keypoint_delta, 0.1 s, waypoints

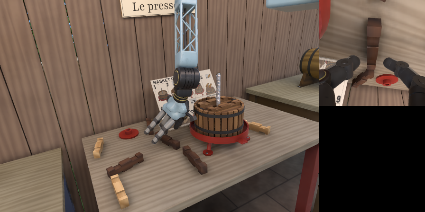R 16 429 859, -26 91 33, -78 1 -63, 43, tips 0 -34 176, 30 124 157, 0 32 178, -30 122 160. Camera 525, -3 34 94, 100 9 0

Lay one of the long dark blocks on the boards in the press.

R496514502504500503497500497t500500500i500500500m500500500r500504497
